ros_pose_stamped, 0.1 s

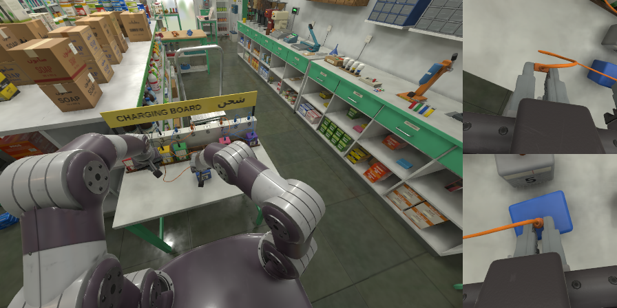R 544 -11 108, 51 0 -86, 0 -100 1, 11. L 514 189 234, 35 10 -93, 26 -96 0, 16. Base. Camera 18 -22 784, 64 -19 -74, -29 -96 0
right_pose: {position: {x: 0.5438, y: -0.0113, z: 0.1085}, orientation: {x: 0.965, y: 0.001, z: 0.263, w: 0.002}}
right_gripper: {position: 0.0107}
left_pose: {position: {x: 0.5142, y: 0.1888, z: 0.2340}, orientation: {x: -0.974, y: -0.130, z: -0.182, w: 0.025}}
left_gripper: {position: 0.0160}
base: {forward: 0.0000, left: 0.0000, turn_left: 0.000}

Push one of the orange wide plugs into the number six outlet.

right_pose: {position: {x: 0.5445, y: -0.0119, z: 0.1035}, orientation: {x: 0.965, y: 0.001, z: 0.263, w: 0.002}}
right_gripper: {position: 0.0000}
left_pose: {position: {x: 0.5143, y: 0.1887, z: 0.2340}, orientation: {x: -0.974, y: -0.130, z: -0.182, w: 0.025}}
left_gripper: {position: 0.0001}
base: {forward: 0.0000, left: -0.0002, turn_left: 0.000}
